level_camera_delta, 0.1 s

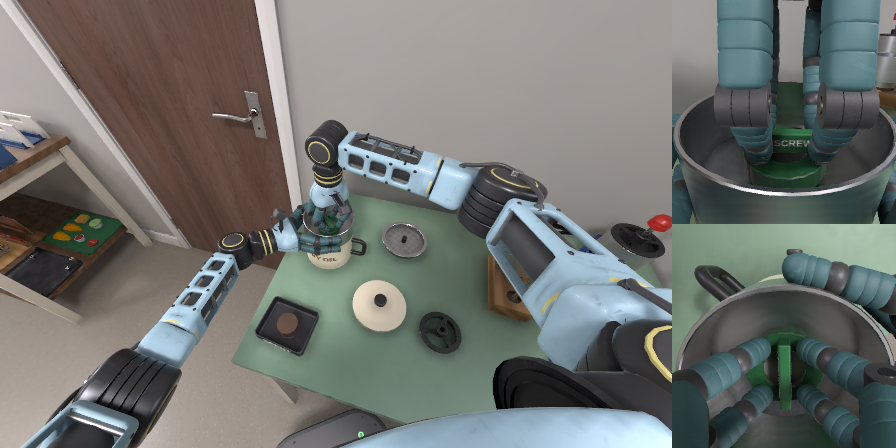R -16 500 440, 0 100 0, -90 0 -43, 16, tips 19 -16 131, 19 16 131, -19 17 131, -19 -16 131. L -28 514 438, 89 9 44, 44 -1 -90, 112, tips 18 72 127, 19 -69 129, -19 -69 129, -19 71 128. Base. Head -19 49. Camera 636, 0 76 65, 100 0 0

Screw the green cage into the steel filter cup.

R500502500500524500495t500505500i500496501m500495500r500505500 L501500500500500500498t500488504i500535507m500532507r500460508 B500500500
